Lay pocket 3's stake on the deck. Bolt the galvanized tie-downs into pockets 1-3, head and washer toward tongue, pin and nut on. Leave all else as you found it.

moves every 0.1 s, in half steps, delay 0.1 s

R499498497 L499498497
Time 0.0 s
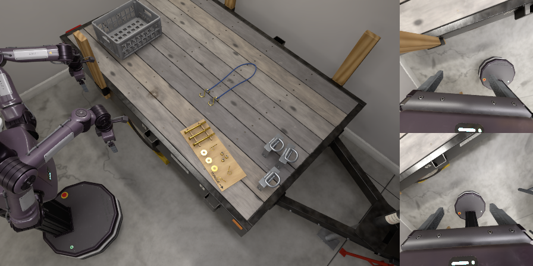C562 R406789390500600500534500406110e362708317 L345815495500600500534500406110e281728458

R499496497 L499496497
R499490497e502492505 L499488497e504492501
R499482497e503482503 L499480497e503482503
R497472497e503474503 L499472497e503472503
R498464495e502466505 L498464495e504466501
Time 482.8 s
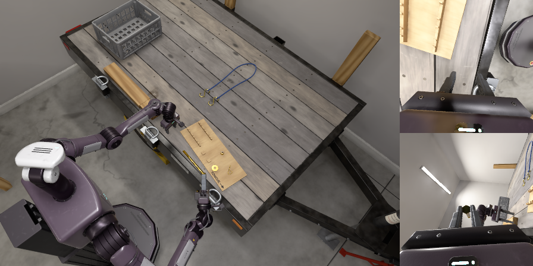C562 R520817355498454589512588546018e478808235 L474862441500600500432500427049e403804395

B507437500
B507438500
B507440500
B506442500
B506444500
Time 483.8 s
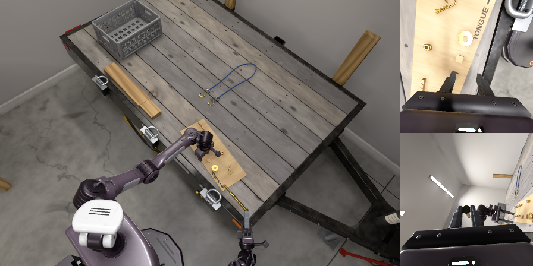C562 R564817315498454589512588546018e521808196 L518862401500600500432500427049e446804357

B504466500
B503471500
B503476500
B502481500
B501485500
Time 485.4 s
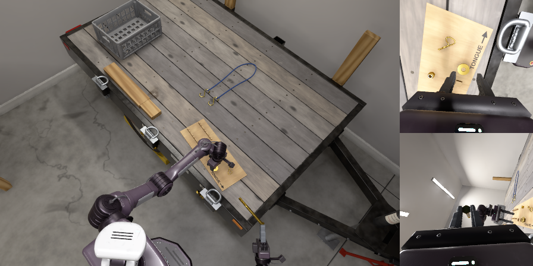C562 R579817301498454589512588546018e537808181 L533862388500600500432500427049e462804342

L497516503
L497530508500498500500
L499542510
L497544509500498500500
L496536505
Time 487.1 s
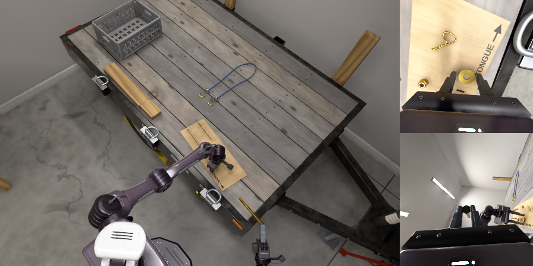C562 R579817301498454589512588546018e537808181 L533876390500600500433500426047e462801345

hold
L494496498500500500495
hold
L496498499
hold
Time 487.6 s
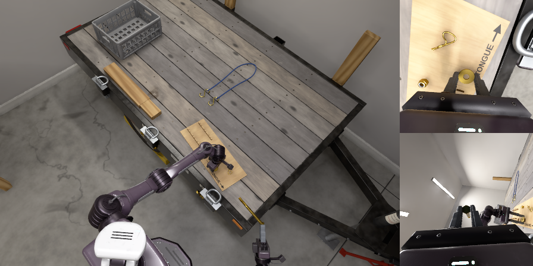C562 R579817301498454589512588546018e537808181 L533876390500600500433500426037e462801345

hold
L497490497
L497480497
L496468499
L494460498
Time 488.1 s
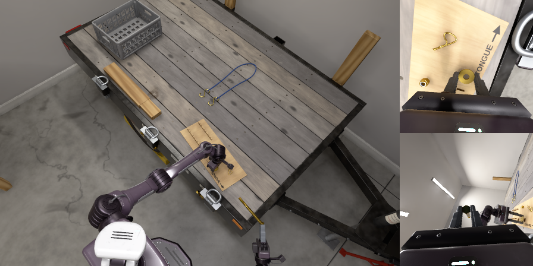C562 R579817301498454589512588546018e537808181 L534874390500600500433500426037e462801345

L494466498
L496478499
L496486499
hold
L496498499
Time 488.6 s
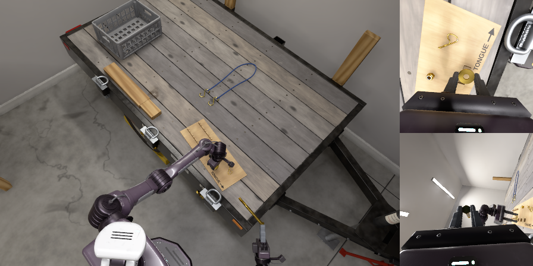C562 R579817301498454589512588546018e537808181 L533867390500600500433500426037e462801345

hold
R496498501 L498498499501500498500
R491500507502498501500 L499494502502504494500
R485500518502494501500 L504490506503510491500
R474504533501488503500 L514486515508518482500
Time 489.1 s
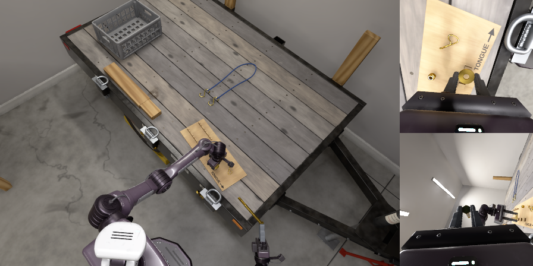C562 R578817302497454589512588546018e537809182 L534867391502600501431503428037e462802344

R464510549499484502500 L522480522514526473500
R452514566499478502500 L526470528518534466500
R445514574500472500500 L530462529522542461500
R449512567500474500500 L528458524526546462500
R460510554500480500500 L524454517530548464500
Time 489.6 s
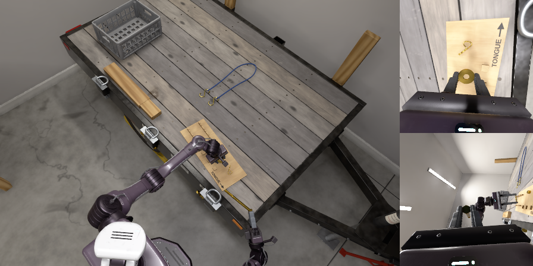C562 R567821319479453586501588548018e541813194 L542859398533594512418535455037e453807347

R470508536500486500500 L520450505533548465500
R482502521501490498500 L512448496535548468500
R491500507 L505446485538548471500
L500446475539548473500e442518501
L495446466539548473500e442518497
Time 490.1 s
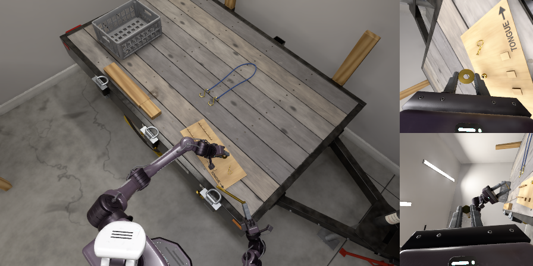C562 R561823326470454584497588548018e543814204 L546846397566573517425565512037e436813350

L489446458539548473500
L482446447540548476500
L477448439540548476500
L473448431540548476500
L467448423540548476500
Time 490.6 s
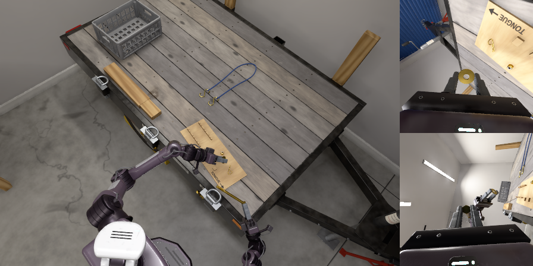C562 R561823326470454584497588547018e543814203 L542831384587550505460564566037e417816350

L461450412538548475500e443498493
L456452406536548475500e446496492
L451454403536548475500e447490494
L449456402534548474500
L452462411529542476500
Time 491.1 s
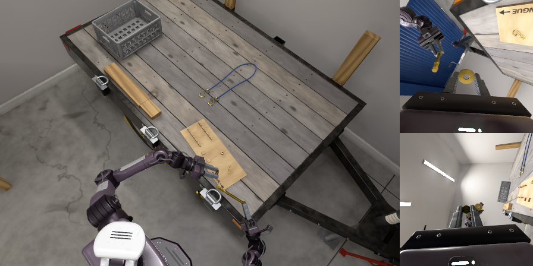C562 R561823326470454584497588548018e543814204 L530818358592531478510537593037e399814348

L460472427523534483500
L473480450517524489500
L483488469509514493500
L493494485503506497500
hold
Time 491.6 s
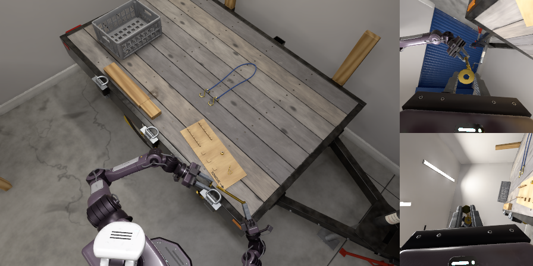C562 R561823326470454584497588547018e543814204 L522812343588524460536518591037e391811348

hold
L498500499500500500500
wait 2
R499498497
R499498496 L500500500
hold
R499498497
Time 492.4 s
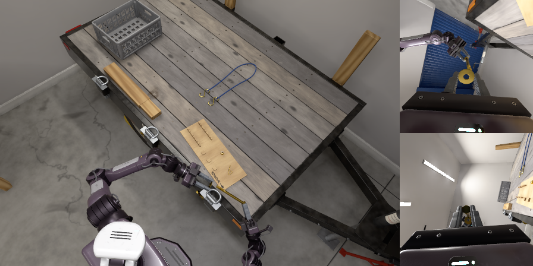C562 R561823326470454584497588547018e543814204 L522812343588525460537518591037e391810348

L499498497
hold
L503498497500502500500
L511500498500504500500
L520502498498506499500
L528504497498508499500
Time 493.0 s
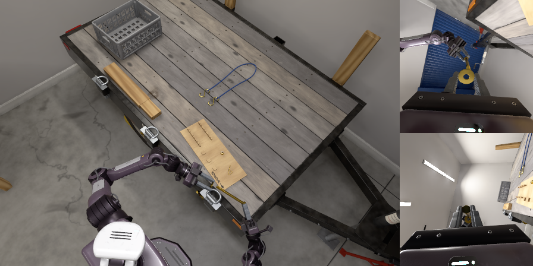C562 R561823326470454584497588547018e543814203 L524812343587524458539518591037e393811349

L527504495500508500500
L518504491
L512502489
L512502489
L517504487
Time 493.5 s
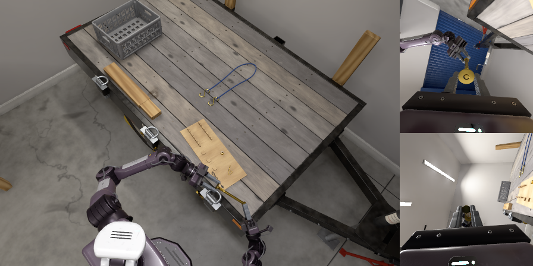C562 R561823326470454584497588548018e543814203 L531814342585524454542518589037e401812351

L527506484
L537508479
L542510477e546516490
L536510476
L525508483
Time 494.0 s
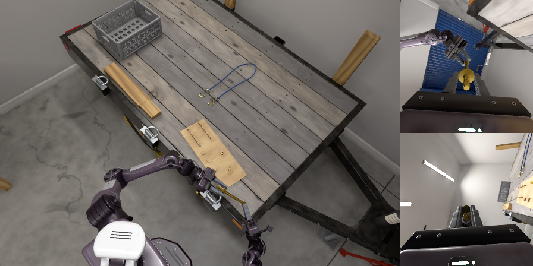C562 R562823326471454584497588548018e543814203 L540816337585524454543519589037e409815350

L512502489
L502500494500500500507
L498498499
hold
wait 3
L498498499500500500514
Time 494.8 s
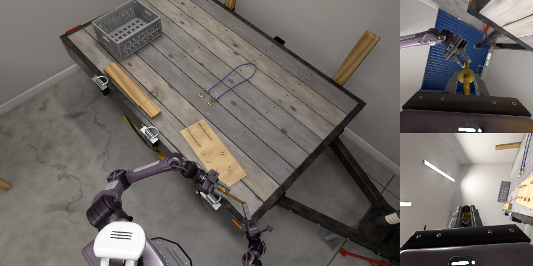C562 R562823326470454584497588547018e543814203 L543817335585524454542518589036e412816349

hold
hold
hold
L491498501
L483494507
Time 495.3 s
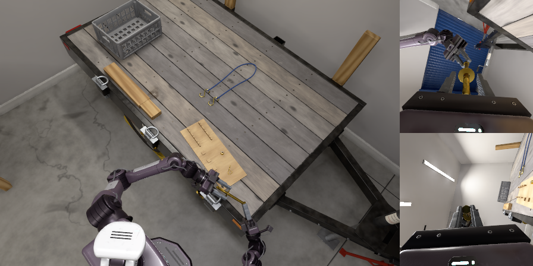C562 R562823326470454584497588547018e543814203 L543817335585524454542519589050e412816349

L465488515
L445484525
R499496496499502502500 L436482533500498500500
R504494489501504503500 L438482533
R516492474501510503500 L455490533499492502500
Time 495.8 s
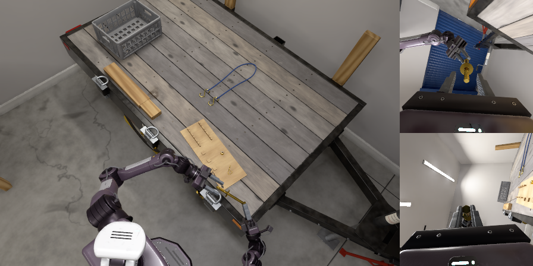C562 R562823326471454584497588547018e543814203 L532814341586525455542519589050e402812351

R530488457501516503500 L484506535499480504500e475504487
R542486440502522501500e490492450 L508520539501468504500e489518477
R551482427502528501500 L522532546501456509500e496526469
R551482427502528501500 L530542559500444513500
R541484436503522499500 L534548571496438518500
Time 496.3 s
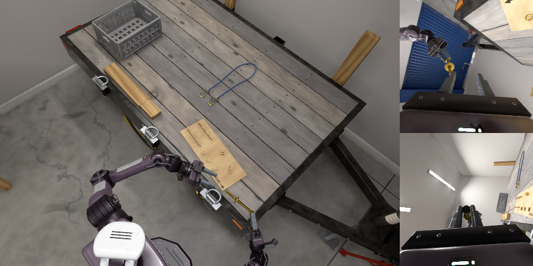C562 R573820311490454588506588547018e539811187 L530819354594530481513521597050e395816344

R531488454501516498500 L536554578490436522500
R521492471500512500500 L539556581487438525500
R510494484 L536558580481440529500e586526490
L533558577476444532500e602518493
L527560569473448535500e613506497
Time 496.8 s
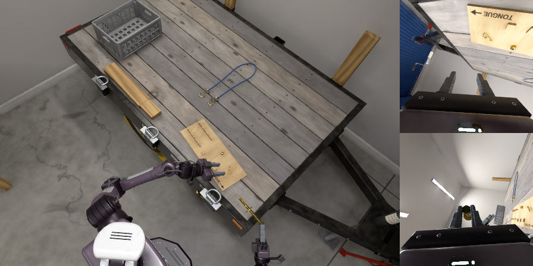C562 R579818301499454589512588545018e537809182 L539833374583550525458527587050e408822341

L519558560468454538500e622496496
L507558547464460543500e629486490
L495556532463466544500e625474486
L481554517461472546500e617464488
L467554503460478548500e604454492
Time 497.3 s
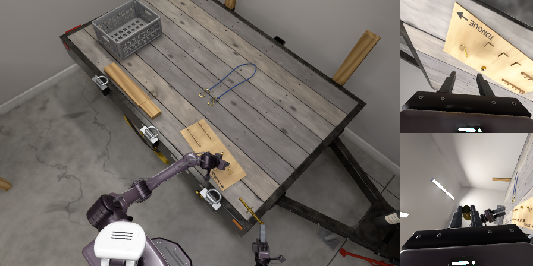C562 R579818301499454589512588546018e537809182 L543850390544584531418524551050e440820338

L460548493463484546500e583450499
L460538488467490539500
L466526488475492529500
L475516491485496520500
L485506495492498510500
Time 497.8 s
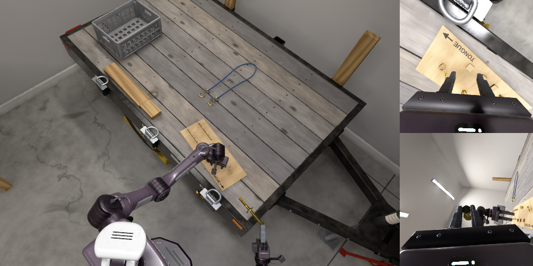C562 R579818301499454589512588546018e537809181 L535862388505600504406503534050e460809338

hold
hold
hold
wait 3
R497496501 L494498500
R497496503
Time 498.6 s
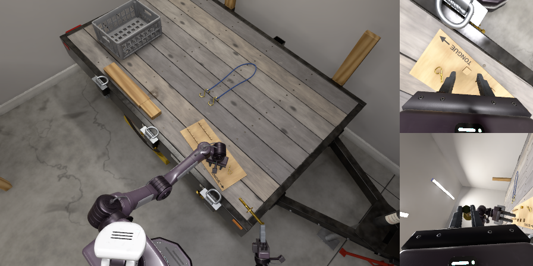C562 R579818301499454589512588546018e537809181 L533863388500600500406500533050e462807339

hold
hold
hold
R496496499 B503497500
B510487501
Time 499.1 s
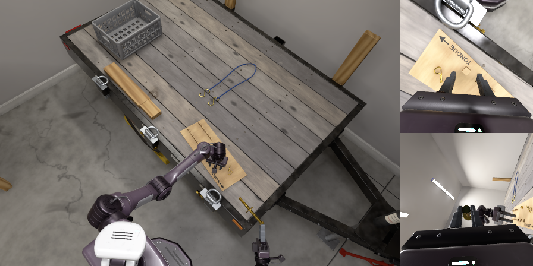C562 R579818302499454589512588546018e537809182 L533863388500600500406500533050e461808338

B519474503
R510502497502500501500 B526464504
R510504495 B527462503
B524467502
B516478502
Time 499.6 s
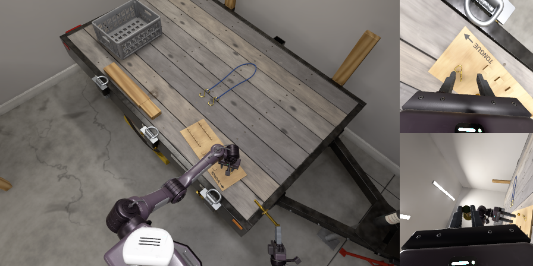C562 R600818299498454589512588546018e555810179 L552864384500600500405499532050e478807335

hold
hold
hold
hold
hold
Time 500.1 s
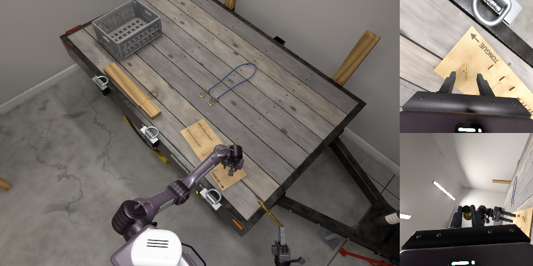C562 R601817299498454589512588546018e562809178 L553863384501600500405500531050e484808333

hold
hold
hold
hold
hold
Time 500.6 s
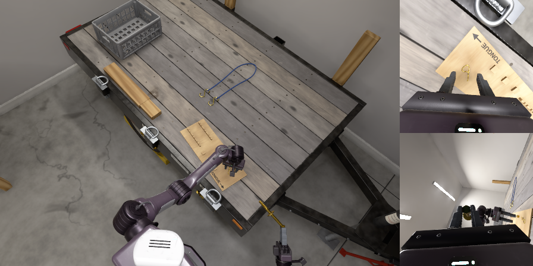C562 R603818298498454589512588546018e562809178 L555863384500600500405500532050e484808334

L498510499500500500482
L500522500
L499538502
L499548502
L497546501
